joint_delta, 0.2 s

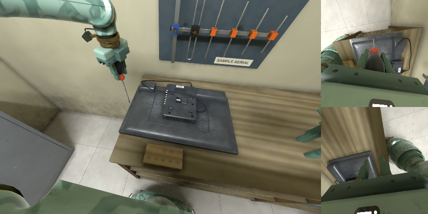R joints 96 81 -68 136 -124 126 101, 355 -328 968, -1 1 -100, -100 0 1, 30. L joints 135 41 -127 96 138 -88 140, 545 256 958, 1 1 -100, 94 -34 1, 35. Torso joints 236. Base. Head 11 53. Camera 185 15 1261, 59 12 -80, 20 -98 0

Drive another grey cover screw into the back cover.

L517476446480507545707465 B500500500
